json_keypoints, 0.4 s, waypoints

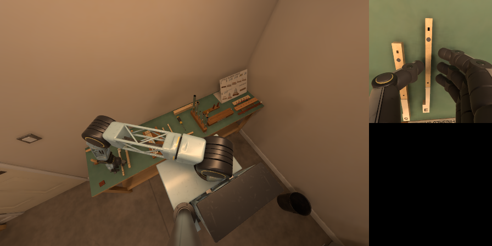R 490 587 49, 0 5 -100, 8 100 5, 25, tips 0 -25 176, 30 23 178, 0 23 179, -30 23 179. Base. Camera -1 172 1228, 45 -24 -86, -47 -88 0
{"arm": {"points": [489.7, 580.7, 168.8, 488.2, 564.7, 47.8, 491.6, 609.1, 50.1], "thumb": [0.0, -24.9, 176.0], "index": [30.3, 22.8, 178.3], "middle": [0.0, 23.1, 178.7], "ring": [-30.3, 22.8, 178.5]}, "base": [0.0, 0.0, 0.000]}

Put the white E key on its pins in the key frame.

{"arm": {"points": [485.8, 580.0, 159.2, 484.6, 563.9, 38.2, 487.2, 608.5, 40.6], "thumb": [0.0, -25.0, 176.0], "index": [30.3, 22.9, 178.2], "middle": [0.0, 23.2, 178.6], "ring": [-30.3, 22.9, 178.5]}, "base": [-0.1, 0.0, 0.000]}
